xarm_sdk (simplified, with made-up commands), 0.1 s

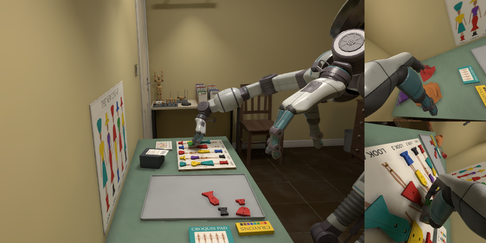R 702 -605 34, 46 5 -88, -4 100 3, 9, tips 24 38 132, 26 79 135, 9 55 82. L 498 416 403, 2 1 -100, -94 -35 -3, 119, tips 22 14 152, 30 -130 154, 6 -130 154. Base. Camera 783 1053 645, -1 -96 -26, -100 1 -2
right.set_servo_cartesian([701.8, -604.9, 34.1, 177.9, 27.7, -178.7])
right.set_gripper_position(63)
right.move_thumb(24.3, 37.8, 132.4)
right.move_index(26.1, 79.3, 134.7)
right.move_middle(8.7, 54.7, 82.2)
left.set_servo_cartesian([498.5, 415.9, 402.9, -178.5, 0.1, -69.6])
left.set_gripper_position(850)
left.move_thumb(21.6, 13.6, 151.9)
left.move_index(29.9, -129.7, 153.6)
left.move_middle(5.8, -130.2, 154.5)
base.move(0.0, 0.0, 0.0)

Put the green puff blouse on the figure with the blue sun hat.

right.set_servo_cartesian([698.8, -605.3, 30.7, 177.9, 24.5, -179.1])
right.set_gripper_position(47)
right.move_thumb(24.5, 39.9, 131.9)
right.move_index(26.2, 77.3, 134.2)
right.move_middle(8.7, 54.7, 82.3)
left.set_servo_cartesian([498.4, 416.1, 402.5, -178.5, 0.1, -69.6])
base.move(-0.1, 0.0, 0.0)
